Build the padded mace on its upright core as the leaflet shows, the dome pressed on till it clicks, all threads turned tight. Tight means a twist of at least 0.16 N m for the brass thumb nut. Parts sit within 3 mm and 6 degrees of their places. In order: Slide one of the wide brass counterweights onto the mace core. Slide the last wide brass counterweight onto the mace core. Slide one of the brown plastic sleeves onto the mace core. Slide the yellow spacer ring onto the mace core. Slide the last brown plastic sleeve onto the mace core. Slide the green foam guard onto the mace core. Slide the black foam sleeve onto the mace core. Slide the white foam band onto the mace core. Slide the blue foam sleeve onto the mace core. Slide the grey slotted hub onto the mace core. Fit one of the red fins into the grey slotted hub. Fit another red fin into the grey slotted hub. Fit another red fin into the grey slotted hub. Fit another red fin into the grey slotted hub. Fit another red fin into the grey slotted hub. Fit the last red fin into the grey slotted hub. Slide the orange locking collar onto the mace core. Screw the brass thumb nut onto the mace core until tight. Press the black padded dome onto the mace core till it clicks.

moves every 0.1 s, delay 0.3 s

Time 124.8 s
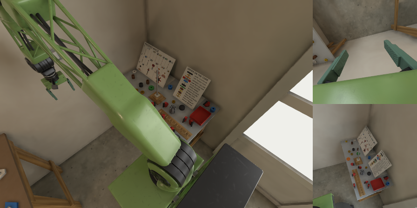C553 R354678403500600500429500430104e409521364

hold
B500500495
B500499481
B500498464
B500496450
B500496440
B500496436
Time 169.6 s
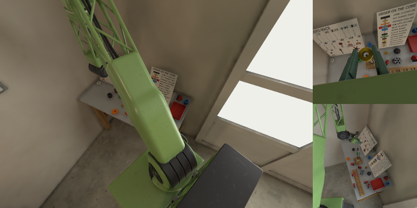C553 R444671452530567568592500460036e439516389

R500521500
R500521500
R500521500
R500521500
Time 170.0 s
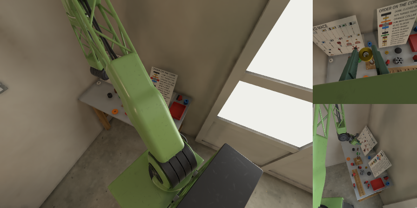C553 R444679452530567568592500460036e436523394

R500521499
R500521500
R500521500
R500521500
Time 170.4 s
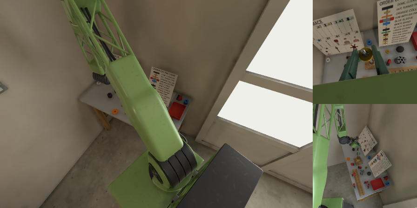C553 R444687452530567568592500460036e433529398

R500521499
R500521500
R500522500
R500524500
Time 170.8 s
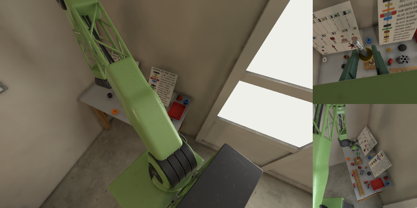C553 R444697452530567568592500460036e429538403

R500528500
R500534500
R500539500
R500541500
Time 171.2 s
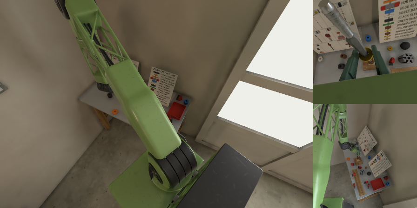C553 R444707452530567568591500460036e425548408

R500541500
R500537500
R500531499
R500522499
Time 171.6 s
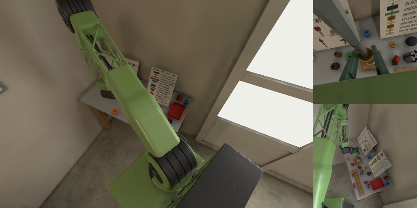C553 R444724452530567568592500460036e420564414

R500514500
R500507500
hold
hold
